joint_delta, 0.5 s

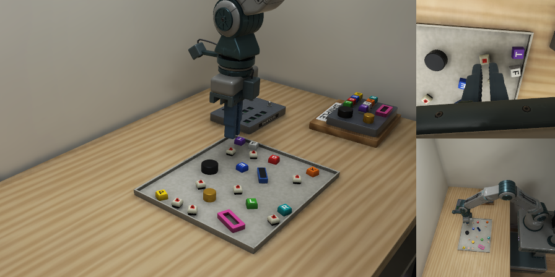R joints -13 39 -14 98 13 45 -16, 594 33 877, 0 1 -100, 16 -99 -1, 9. Torso joints 501. Base. Camera 81 780 1318, 54 -71 -45, -79 -62 2

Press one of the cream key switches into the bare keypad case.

R507534512503507464491501 B500500500
